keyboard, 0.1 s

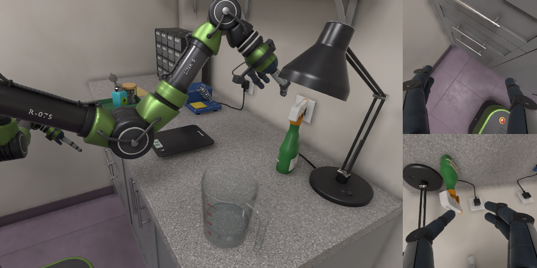R 201 216 687, 49 75 45, -57 -11 81, 53, tips 0 -36 146, 12 35 146, -12 34 146. L -661 695 1143, 26 87 43, 85 0 -52, 126, tips 0 75 145, 12 -74 147, -12 -74 147. Camera 1397, 1 47 88, 100 -2 0

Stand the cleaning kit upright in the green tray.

R> d14 f4 s6 k2 x1
